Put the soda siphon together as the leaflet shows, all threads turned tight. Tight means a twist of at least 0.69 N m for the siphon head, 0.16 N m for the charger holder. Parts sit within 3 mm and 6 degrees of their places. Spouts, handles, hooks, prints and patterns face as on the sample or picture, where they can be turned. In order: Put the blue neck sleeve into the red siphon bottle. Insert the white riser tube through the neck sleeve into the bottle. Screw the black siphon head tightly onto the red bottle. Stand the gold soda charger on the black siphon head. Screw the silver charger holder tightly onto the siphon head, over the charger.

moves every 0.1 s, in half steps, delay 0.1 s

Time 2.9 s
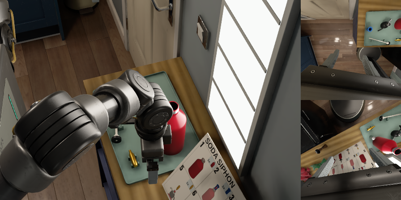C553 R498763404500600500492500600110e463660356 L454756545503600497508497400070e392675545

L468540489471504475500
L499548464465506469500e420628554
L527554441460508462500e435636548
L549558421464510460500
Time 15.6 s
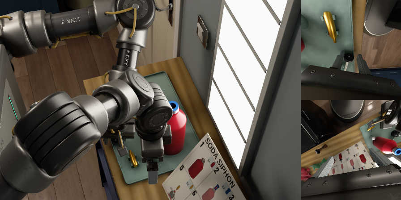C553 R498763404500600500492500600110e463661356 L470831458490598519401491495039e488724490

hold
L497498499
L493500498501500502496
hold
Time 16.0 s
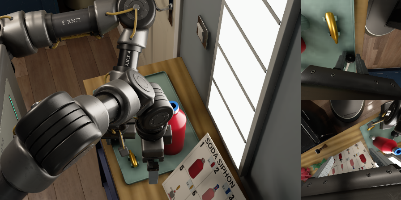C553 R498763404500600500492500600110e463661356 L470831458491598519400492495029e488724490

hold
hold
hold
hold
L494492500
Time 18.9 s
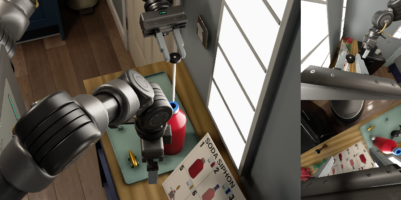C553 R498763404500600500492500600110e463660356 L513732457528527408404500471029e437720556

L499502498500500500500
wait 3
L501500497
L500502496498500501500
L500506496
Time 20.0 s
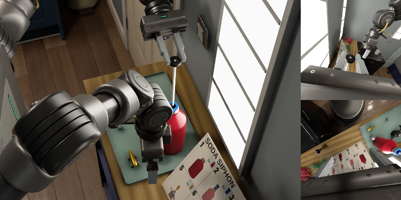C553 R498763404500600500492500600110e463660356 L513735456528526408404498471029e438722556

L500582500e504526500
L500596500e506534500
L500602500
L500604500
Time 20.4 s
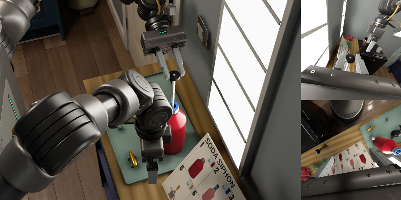C553 R498763404500600500492500600110e463660356 L513751456528526408404498471029e439727556

L500598500
L500584500
L499568498
L499550498e511520494
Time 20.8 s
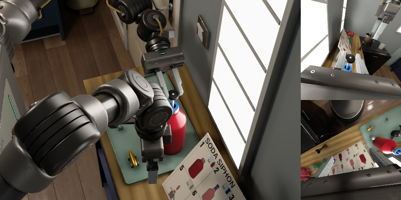C553 R498763404500600500492500600110e463661356 L513771456528526408404498471029e441736556

L500536500e509512495
L500522500e502504499
L498516501
hold
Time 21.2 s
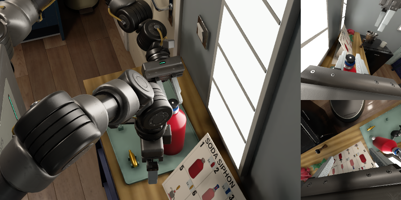C553 R498763404500600500492500600110e463661356 L513779456528526408404499471029e442739555

L500502500500500500513
hold
hold
hold
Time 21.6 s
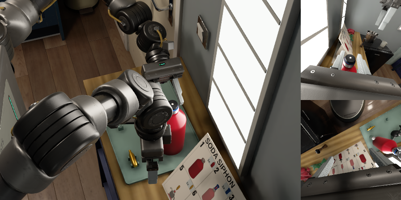C553 R498763404500600500492500600110e463661356 L513780456528526408404498471042e443740555

hold
hold
R503502507506506500500 L498500507507500502500
R506504515515512499500 L496502517517500504500
R508510527525522499500 L489510532534500511500
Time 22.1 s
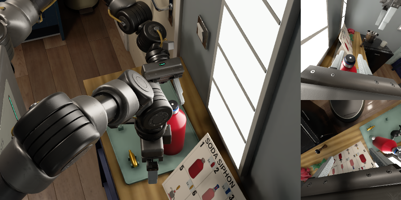C553 R498763405500600501493499600110e463661355 L513780457528528408404498471042e442739555

R512516536538534498500 L482524548549500516494
R514522542550546502500e568550408 L474540561563500519500
R514526544555550505500e573566399 L468554568572502522500
R514528542557552510500e567576406 L467562570578502524500
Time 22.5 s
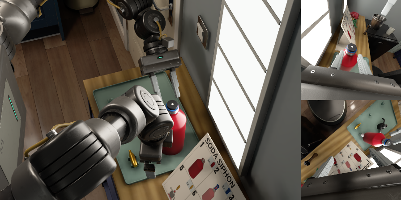C553 R500766411503597525515475596110e472667343 L510785466524556421405499470042e441729555

R513530540558554512500e556582421 L468568572579500523500
R512528538558554517500e551586431 L471570569579500523500
R510532539557554521500 L474572566577502522500
R512534538556554524500 L481562552567502519500
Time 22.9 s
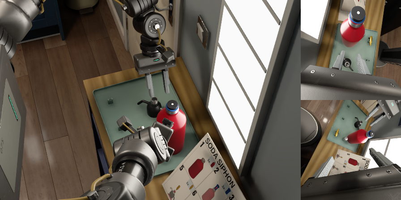C553 R503772420512581557549445568110e484683327 L503798480512591460405500470036e451715547

R514536536555554526500 L489550538553500516500
R512538536552552529500 L494532524534500511500
R510542537553552531500 L495520515520500507500e532492460
R509544541551550532500
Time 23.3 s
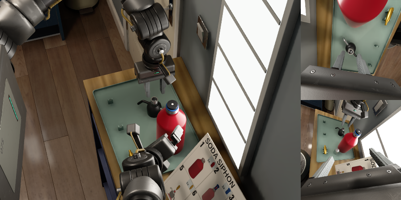C553 R505779427524558577577440521110e493705319 L501808488501600496404500471036e465710533

R506548543550550535500e528652511
R503554546550550537500e517672528
R500558549550548535500e500696539
R495564553549546533500e480708548
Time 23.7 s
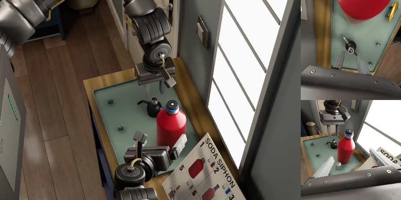C553 R507789436542538583588462473110e499736321 L500809489500600500404500471036e466709530

R488558554546540530500
R485550544536528523500
R489534532525518514500
R494516517515510505500
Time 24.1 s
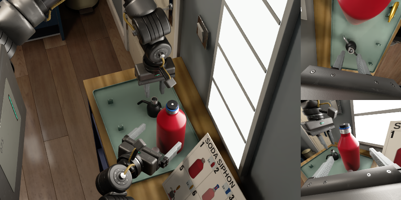C553 R505801446557524578581494442110e493773332 L500809489500600500404500471036e466709530

R497506508
R499500503
hold
hold
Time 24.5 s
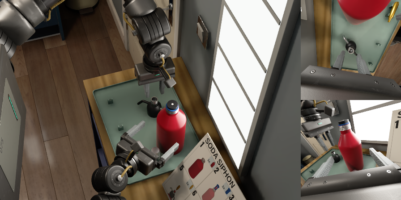C553 R505803448560521577579500438110e490780335 L500809489500600500404500471036e466709530

hold
hold
R503500503 L499504498
R508502510 L499510498
R517504521 L500522500
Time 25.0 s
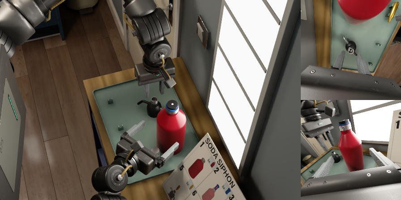C553 R505803449560521577579500438110e490780336 L500810489500600500404500471036e467709530

R523508532 L500532500502500499500e508530503
R530510540 L500540500e507542508
R534510545501500502500 L498542501e508546505
R530508540 L500536500e507532502
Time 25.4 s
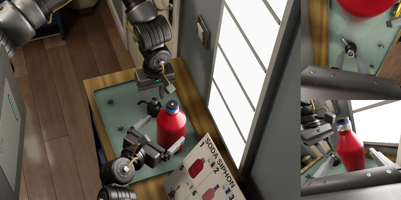C553 R510805455560520577579500438110e491779340 L500816488500600500404500471036e468715530

R523508528 L500528500e504518500
R512506515 L500516500
R507500506500500500468 L499508498500500500482
R501498504
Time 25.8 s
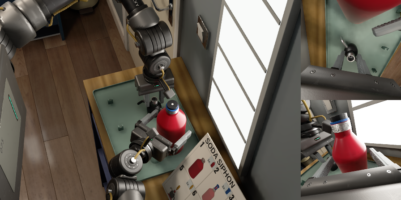C553 R514806461560521577579501438110e492778345 L500821489500600500404500471036e469720530

L500500500
hold
hold
L500498500499500498495
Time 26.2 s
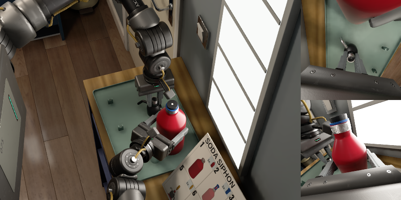C553 R515806461560521577579501438083e492778345 L500821489500600500404500471022e469720530

R498500501500500500492
hold
hold
hold
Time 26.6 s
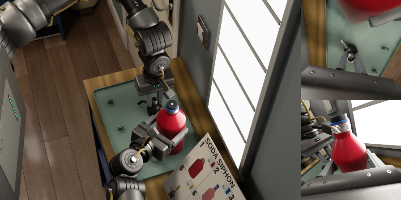C553 R515806461560521577579501438084e492778345 L500821489501600500404501471022e469720531

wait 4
L498496501
hold
hold
hold
L497488499
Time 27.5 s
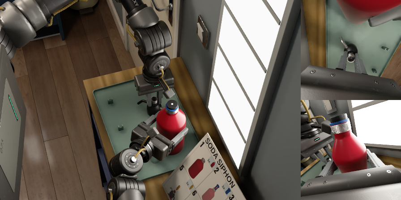C553 R515806461560521577579501438083e492778346 L500821489501600500404501471022e469720531

L493472498500498500500
R498498501 L485446495500492500500
R495498504 L480422493500486500500
R490496508 L475400490500480500500
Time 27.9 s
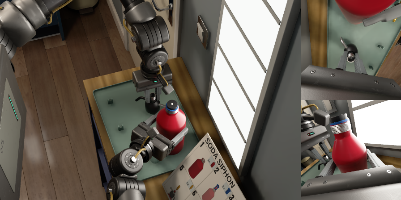C553 R515806461560521577579501438083e492778346 L498814488501600500406501467022e467717532

R484494515 L471388492501474502500e467428508
R474494523 L467382491501472502500e463422503
R466492530 L466380489500472500500e458420501
R457494538 L466382489500474500500e451410495
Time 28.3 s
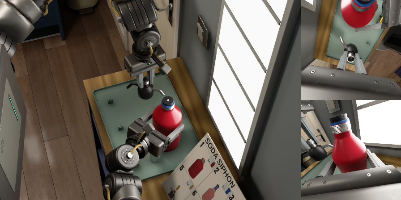C553 R511806465560521577579501438083e491779349 L493792486500600500413500451022e461703533

R452494544499500498500 L468386489498474501500e448414492
R446494548 L470400490499478503500e454430492
R444496549 L476424492501484502500e462446491
R444498549 L485448495e470456490
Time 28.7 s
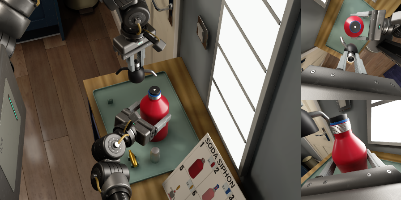C553 R501805474560521577579500438083e488782359 L486771485500600500422500438022e451687533

R448500548 L492472497500496500500e479468491
R455500540 L497488497e490484495
R460500535
R471500526
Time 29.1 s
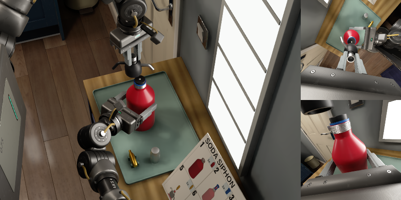C553 R491805483560521577579500438083e483784371 L485765484500600500424500435022e447681531

R477500519
R486502509
R493502503
R498500501
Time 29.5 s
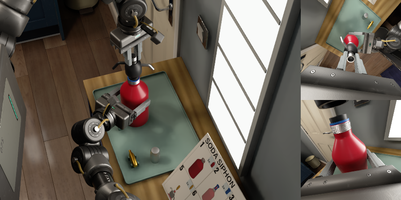C553 R487806486560521577579500438083e480785376 L485765484500600500424500435022e447681531

hold
hold
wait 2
L497500499
L498504501
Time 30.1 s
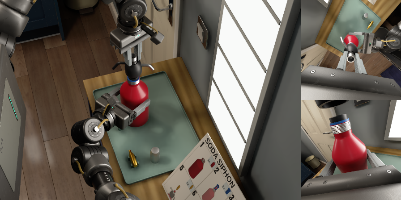C553 R487806486560521577579500438083e480786376 L485765484500600500424500435022e447681531

L500508500
L500514500
L499520498501500502500
L497524499
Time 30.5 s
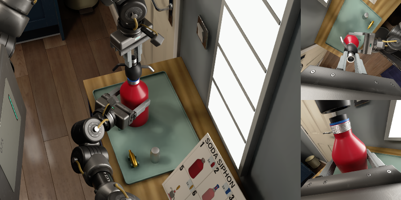C553 R487806487560521577579500438083e480786376 L485768484500600500424500435022e447682531

L500522500
L500522500
L500516500
L497512499
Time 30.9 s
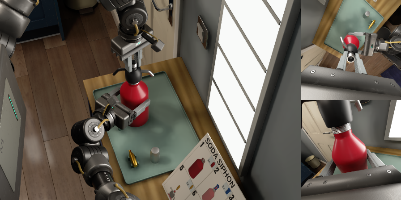C553 R487806487560521577579500438083e480786376 L485773484499600500424499435022e450685531

hold
L500504500498502501500
L501504502498514501500
L500504500498534501500
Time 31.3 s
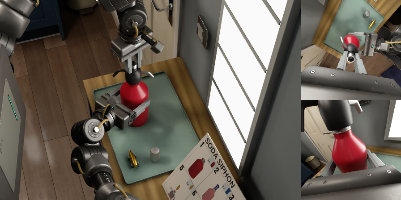C553 R487806486560521577579500438083e480786376 L485773484499600500423499436022e450685532

L497504499498566501500e497498499
L498504501498594501500
L498504501498610501500
L498504501498612501500e500498500
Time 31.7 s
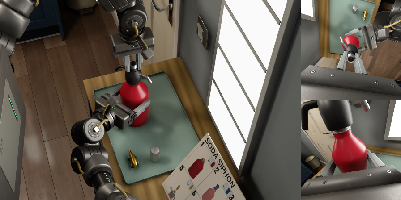C553 R487806486560521577579500438083e480786376 L485773484500600500402500481022e450685531

L500504500498612501500
L500504500498614501500
L500504500498614501500e499498498
L498504501499614503500
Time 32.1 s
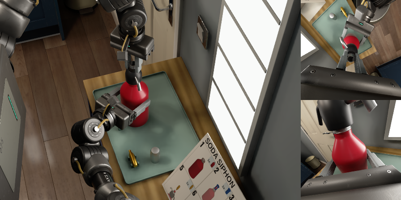C553 R487806486560521577579500438083e480786376 L485774484500600500417500555022e450684531

L498504501498616501500
L498504501498614501500e499498496
L500504500500614500500
L500504500500614500500
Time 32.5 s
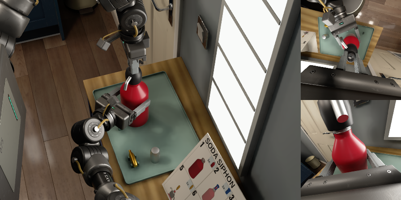C553 R487806486560521577579500438083e480786376 L485774484500600500480500598022e449683531

L500504500501614502500
L500502500499614503500e501498497
L498502501498614501500
L498502501500614500500e499494496
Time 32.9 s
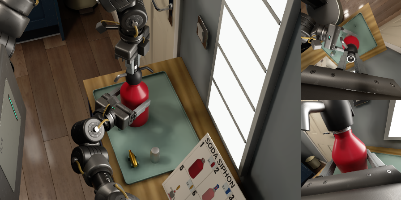C553 R487806486560521577579501438083e480786376 L485774484499600500555500583022e449683530

L497502499500614500500
L499502498498614501500
L500502500499612503500
L500502500499612503500e507514506
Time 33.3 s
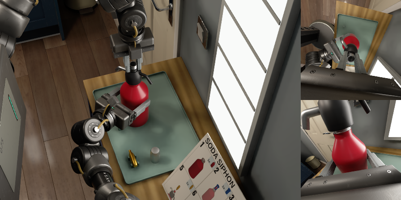C553 R487806486560521577579501438083e480786376 L485774484500600500598500519022e449682530

L497502499498612501500
L497502499498614501500
L497502499499612503500
L499502498501608502500e502496495
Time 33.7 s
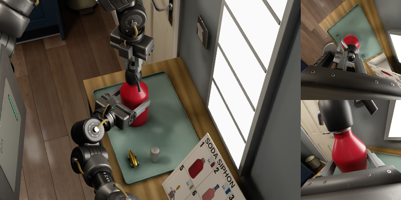C553 R487806486560521577579500438083e480786376 L485774484500600500583500444022e450684531

L498502501501582502500
L498502501501556502500
L498502501501526502500
L498502501501510502500
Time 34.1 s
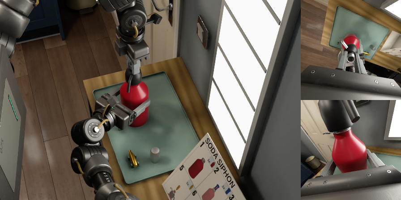C553 R487806486560521577579500438083e480786376 L485774484500600500544500410022e450684531

hold
hold
L498502501501484502511
L498502501501464502500
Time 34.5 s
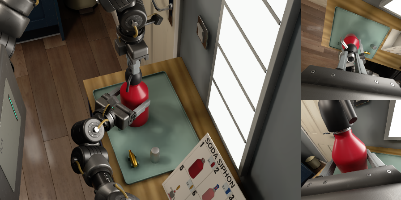C553 R487806486560521577579500438083e480786376 L485774484500600500543500410022e450684531

L498502501501432502500e501498497
L500500500501406502500
L499498498500392500500
L499500498500386500500e501502502
